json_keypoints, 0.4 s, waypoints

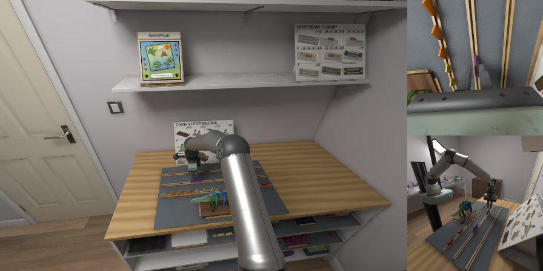R 665 124 905, 0 0 -100, 100 0 0, 15. Base. Camera 21 139 1603, 83 -10 -55, -12 -99 0
{"arm": {"points": [665.0, 123.9, 1025.0, 647.7, 124.3, 905.0, 682.9, 124.2, 905.0]}, "base": [0.0, 0.0, 0.000]}

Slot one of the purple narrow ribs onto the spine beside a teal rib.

{"arm": {"points": [664.9, 122.5, 994.3, 647.5, 123.0, 874.3, 682.6, 122.8, 874.3]}, "base": [0.0, -0.1, 0.000]}
